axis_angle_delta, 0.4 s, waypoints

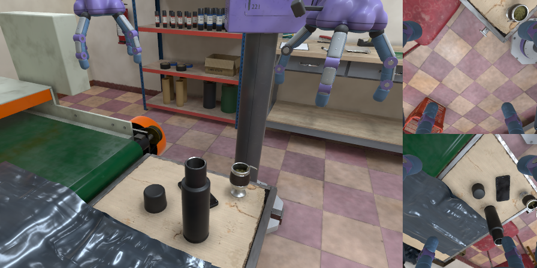R 495 -553 455, 3 4 -100, 40 92 5, 174, tips 0 -97 179, 97 0 179, 0 97 179, -97 0 179. L 740 -15 452, 2 -3 -100, -47 -88 2, 175, tips 0 98 179, 97 0 179, 0 -97 179, -97 0 179. Camera 1264 -282 619, -87 0 -49, 0 100 1

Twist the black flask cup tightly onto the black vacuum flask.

right position: 3.5 0.6 -5.5; rotation: 0.57 -0.66 0.48 15.5; gripper: 14.7; thumb: 0.0 1.1 0.0; index: -2.0 0.0 0.0; middle: 0.0 -2.0 0.0; ring: 2.0 0.0 0.0
left position: 1.8 -0.4 -3.1; rotation: -0.50 -0.39 -0.77 15.2; gripper: 15.0; thumb: 0.0 -1.1 0.0; index: -1.7 0.0 0.0; middle: 0.0 1.7 0.0; ring: 1.7 0.0 0.0
